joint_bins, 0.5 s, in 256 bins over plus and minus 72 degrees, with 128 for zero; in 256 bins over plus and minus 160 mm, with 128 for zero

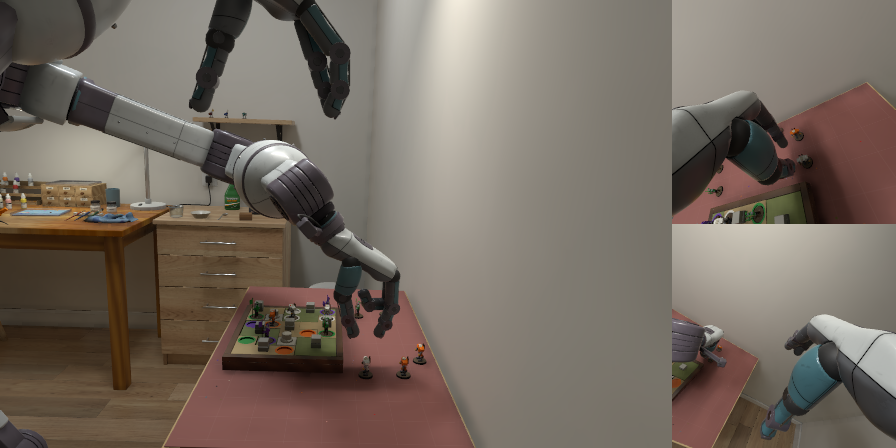R joints 83 43 -27 123 54 -114 45, 653 -234 1214, 0 0 -100, 100 0 0, 119, tips 21 -14 152, 30 130 154, 6 130 155. L joints 92 24 -84 93 34 -81 81, 793 -26 862, -1 0 -100, -99 -16 1, 11, tips 22 -36 153, 23 -80 155, 9 -54 93. Torso joints 473. Base. Camera 726 -764 1181, 1 98 -19, 100 -1 3

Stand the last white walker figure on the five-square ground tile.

128 128 128 128 128 128 128 255 128 128 128 128 128 128 128 128 128 127 127 128 126 127 130 127 23 128 128 128 128 128 128 128 128 128 128 128 128 128
